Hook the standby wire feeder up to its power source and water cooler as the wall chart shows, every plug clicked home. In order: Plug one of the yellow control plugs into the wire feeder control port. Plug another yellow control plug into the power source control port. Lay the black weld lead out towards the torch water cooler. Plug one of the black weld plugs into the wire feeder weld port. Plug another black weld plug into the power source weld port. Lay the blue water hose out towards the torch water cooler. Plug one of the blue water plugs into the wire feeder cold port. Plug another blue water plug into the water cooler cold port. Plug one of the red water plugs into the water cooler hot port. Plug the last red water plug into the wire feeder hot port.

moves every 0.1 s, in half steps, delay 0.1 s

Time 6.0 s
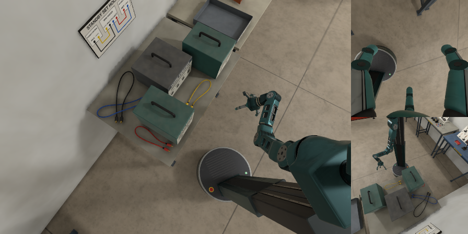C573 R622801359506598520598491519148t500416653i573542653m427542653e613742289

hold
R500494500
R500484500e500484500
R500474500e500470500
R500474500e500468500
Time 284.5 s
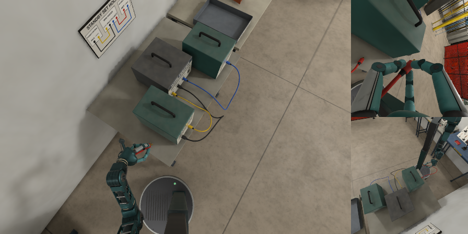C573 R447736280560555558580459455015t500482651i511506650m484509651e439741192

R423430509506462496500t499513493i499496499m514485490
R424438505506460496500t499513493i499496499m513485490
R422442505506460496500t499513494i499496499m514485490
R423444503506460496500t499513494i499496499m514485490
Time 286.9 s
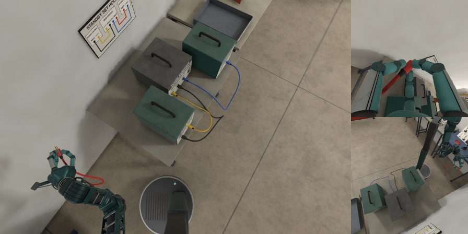C573 R363696266448529580565452559016t500482651i512507650m484509651e420731207

Rt499513493i496494497m513487491 B499500501
Rt499512494i496494498m513487491 B496500503
Rt499513494i496494498m513487491 B492500505
Rt499512494i497494498m513487491 B488500508
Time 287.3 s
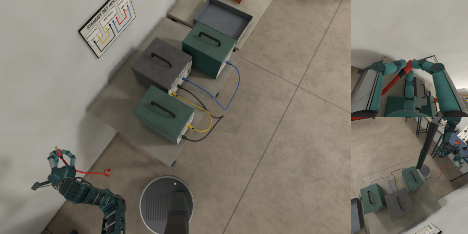C573 R363696266448529580565452559016t500483651i511507650m484509651e421731206

Rt499513494i497494498m513487491 B484500511
Rt499513494i498494498m513487491 B479500515
Rt499512494i498494498m513486491 B475500517
Rt499513494i498495498m513486491 B471499520
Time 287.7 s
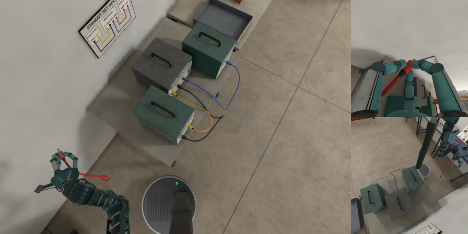C573 R368696262445529578563452562015t500483651i511506650m484509651e428731205

R503498499t499513494i498495498m513486491 B468499522
Rt499513494i498495498m513486491 B464499524
Rt499513494i498494498m513486491 B460499525
Rt499513494i498494498m513486491 B456499529
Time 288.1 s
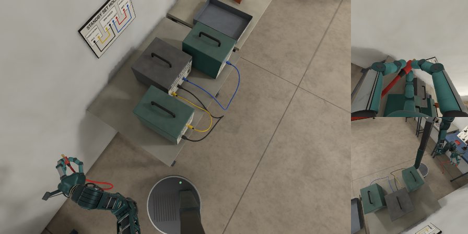C573 R375696256440529575558452566015t500483651i511506650m484509651e440731203

Rt499513494i498494498m513486491 B452499531
Rt499513494i498495498m513486491 B449498534
Rt499513494i498495498m513486491 B446498537
R500500500t499512494i498495498m513486491 B444498538
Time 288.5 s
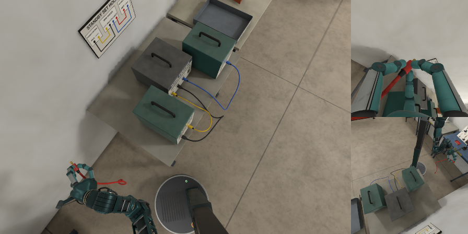C573 R388696248433529569552452571015t500483651i511506650m484509651e458731201

Rt499512494i498495498m513486491 B441498538
Rt499513494i498495498m513486491 B438498541
Rt499513494i498495498m513486491 B435497543
Rt499513494i498495498m513486491 B433497545
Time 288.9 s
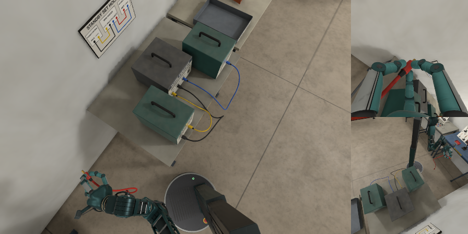C573 R404696240426529561544452576015t500483651i511506650m484509651e479731201

Rt499513494i498495499m513486491 B430497546
Rt499513493i498495498m513486490 B429497547
Rt499513493i499495498m513486490 B427497549
Rt499513493i499495498m513486490 B425496550
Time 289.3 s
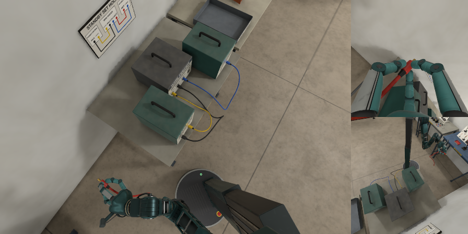C573 R424696232418529550533452582015t500483651i511506650m484509651e504731205

Rt499512494i499495498m513486490 B424496551
Rt499512494i499495499m513486491 B423496551
Rt499512494i499495499m513486491 B422496550
Rt499513494i499495499m513486491 B421496552
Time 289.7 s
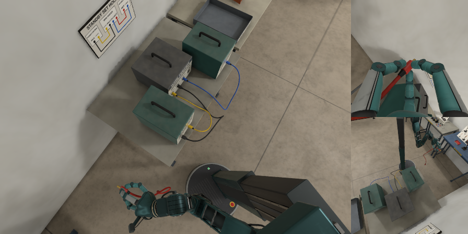C573 R447696228412529537520452585016t500483651i511506650m484509651e530731212

R499500502t499512495i499495499m513486491 B421496552
Rt499510495i501496500m511488492 B420496552
Rt499509496i503497501m509490495 B420496553
Rt499510495i503497500m509490494 B421496553
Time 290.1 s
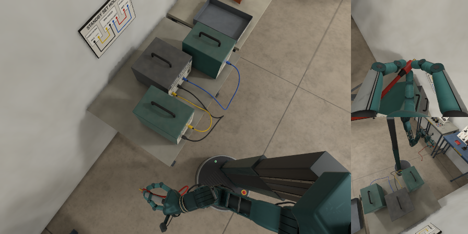C573 R474696227407529521505452588016t500482651i511507650m484509651e556731224

Rt499511494i500496499m510489493 B421496552
Rt499512494i498494498m512488492 B422496551
Rt499513494i495493497m514487491 B422496551
Rt499513494i496493497m514487491 B423496551
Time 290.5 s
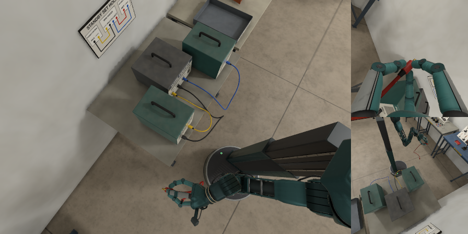C573 R494696229405529508493452588016t500483651i512507650m484509651e579731240

Rt499513494i496493497m514487491 B425496550
Rt499513494i497494498m514487491 B427496549
Rt499513494i498494498m514486491 B428496547
Rt499513494i498494498m514486491 B429496545
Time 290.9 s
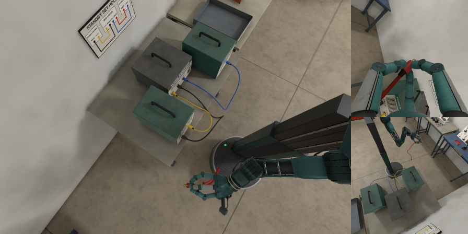C573 R517696235404529494480452586015t500483651i511506650m484509651e598731258

Rt499513494i498494498m514486491 B432497544
Rt499512494i498494498m514486490 B434497542
Rt499512494i498495498m514486490 B437497541
Rt499513493i498495498m514486490 B439497539
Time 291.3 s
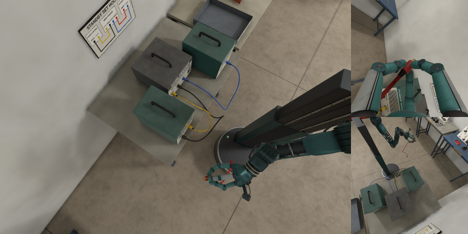C573 R535696243406529482469452582015t500483651i511506650m484509651e613731276

Rt499513493i498495498m514486490 B442498536
Rt499512493i498495498m514486490 B445498534
Rt499512494i498495498m514486490 B448498532
Rt499512494i498495498m514486490 B452498530
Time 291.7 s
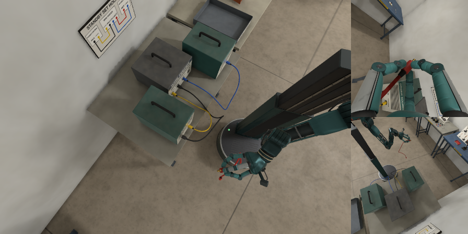C573 R550696252409529471460452578015t500483651i511506650m484509651e624731293

Rt499512494i499495498m514486490 B455499527
Rt499513494i499495498m514486490 B459499525
Rt499512494i499495499m514486490 B462499523
Rt499512494i499495499m514486490 B466499521
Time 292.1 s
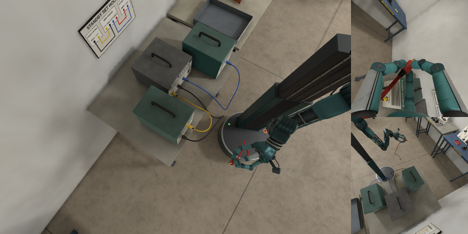C573 R561696260412529463454452575015t500483651i511506649m484509651e630731306

Rt499512494i499495499m514486490 B469499518
R498500499t499513494i499495499m514486490 B473499515
Rt499512494i499495499m514486490 B477500512
Rt499512494i499495499m514486490 B482500509
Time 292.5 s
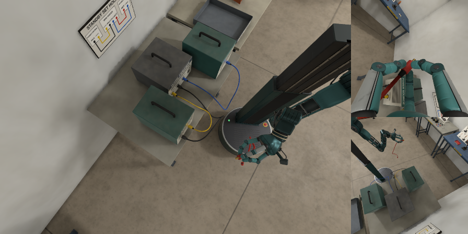C573 R568696266414529458449452572015t500483651i511506650m484509651e634731315

Rt499512494i499495499m514486490 B486500508
Rt499513494i499495499m514486490 B490500507
Rt499513494i499495499m514485490 B494500505
Rt499512494i499495499m514485490
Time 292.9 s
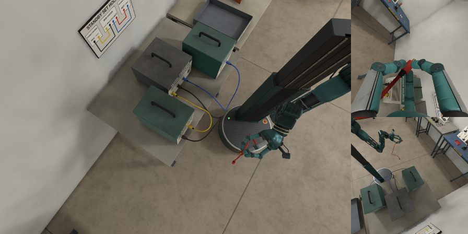C573 R570696269415529457448452571015t500483651i511506650m484509651e635731319

Rt499512494i499495499m514485490
Rt499512494i499495499m514485490
Rt499513494i499495499m514485490
Rt499513494i499495499m514485490
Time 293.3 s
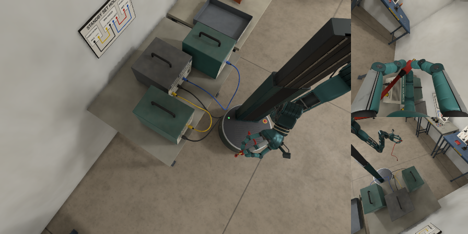C573 R570696269415529457448452571015t500483651i511506650m484509651e635731319

Rt499512494i499495499m514485490
Rt499512494i500495499m514485490
Rt499512494i500495499m514485490
Rt499513494i500495499m514485490
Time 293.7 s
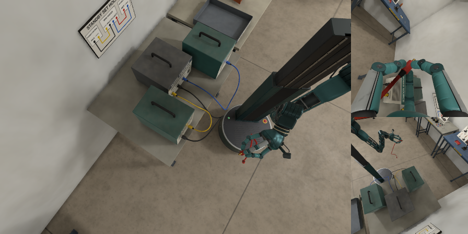C573 R570696269415529456448452571015t500483651i511506650m484509651e635731319

R500500500t499513494i500495499m514485490
Rt499512494i500495499m514485490
Rt499512494i500495499m514485490 B500500498
Rt499513494i500495499m514485490 B499500492
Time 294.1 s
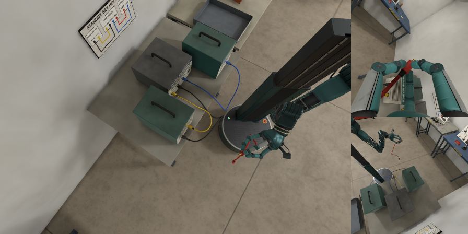C573 R570696269415529456448452571015t500483651i511506650m484509651e635731319

Rt499513494i500495499m514485490 B497500481
Rt499513494i500495499m514485490 B494500468
Rt499512494i500495499m514485490 B492500456
R498498506t499512494i500495499m514485490 B491500446
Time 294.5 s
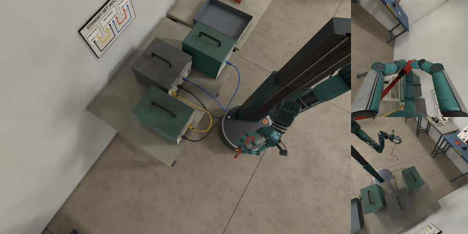C573 R565696276412529462452452574015t500483651i511506650m484509651e632731325

Rt499512494i500495499m514485490 B489501437
Rt499513494i500495499m514485490 B488501430
R499500502t499513494i500495499m514485490 B487501424
Rt499512494i500495499m514485490 B486501419
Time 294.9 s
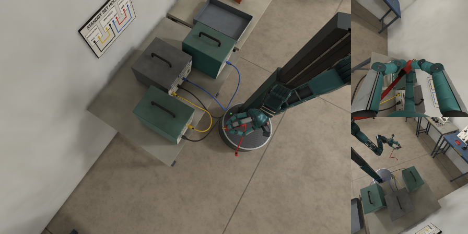C573 R553696303407529478466452581015t500483651i511506650m484509651e627731339

Rt499512494i500495499m514485490 B485501416
Rt499513494i500495499m514485490 B486501415
Rt499513493i500495499m514485489 B486501416
Rt499513494i500495499m514485490 B486501419
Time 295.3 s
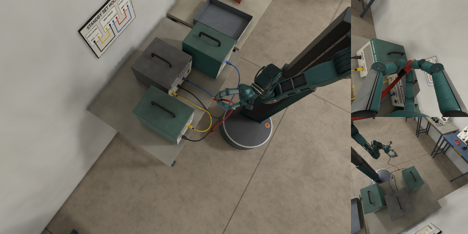C573 R544696345404529504489452587015t500483651i511506650m484509651e625731357

Rt499513493i500495499m514485490 B487501424
Rt499512494i500495499m513486490 B488501430
Rt499512494i500495499m513486490 B489501438
R499500497t499512494i500495499m513486490 B490501447
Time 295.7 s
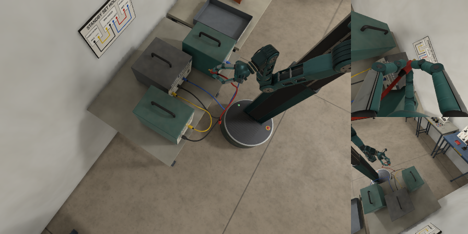C573 R544696374407529521505452588015t500483651i511506650m484509651e626731373

Rt499512494i500495499m513486490 B492501458
R500500496t499512494i500495499m514485490 B495500470
Rt499512494i500495499m514485490 B497500482
Rt499512494i500495499m514485490
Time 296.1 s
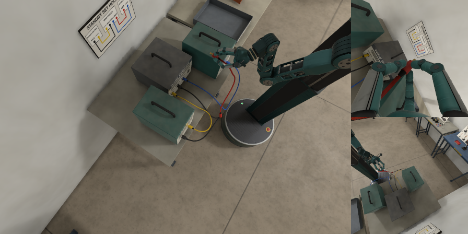C573 R547696392409529531515452587015t500483651i511506650m484509651e628731380

R498500495t499512494i500495499m513486490
Rt499512494i500495499m513486490
Rt499512494i500495499m514486490
Rt499512494i500495499m514486490
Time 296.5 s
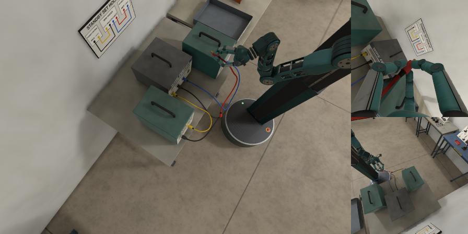C573 R547696392410529532515452587015t500483651i511506650m484509651e628731380

Rt499512494i500495499m514486490
Rt499512494i500495499m513486491
Rt499512494i500495499m513486491
Rt499512494i500495499m513486490
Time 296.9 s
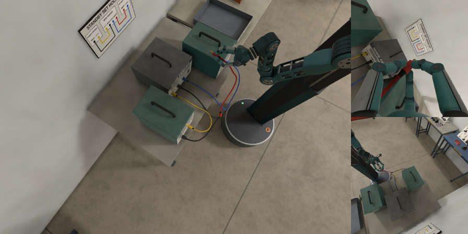C573 R547696392410529532515452587015t500483651i511506650m484509651e628731380

Rt499513493i500495499m514485490
Rt499512494i500495499m514485490
R501500503t499512494i500495499m513486490
R505500515500504500500t499512494i500495499m513486491
